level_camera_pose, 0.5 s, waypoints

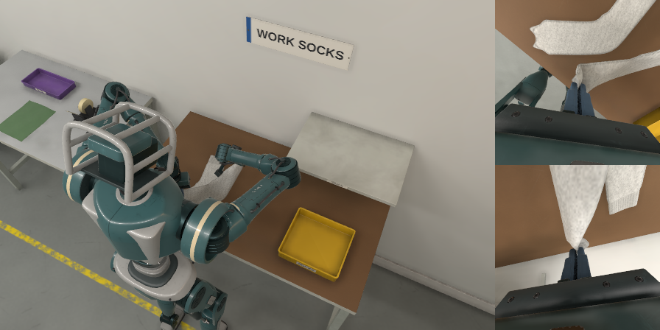R -52 1260 988, 25 82 51, -89 -1 45, 3. L -288 1264 811, 7 100 2, 99 -8 10, 3. Base. Camera 2221, -1 80 60, 100 2 0
R487815497525582551411499545003 L428816453507600502599492510003 B500500500

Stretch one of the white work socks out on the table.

R468826512516582555405499530000 L417827458510599504596490526000
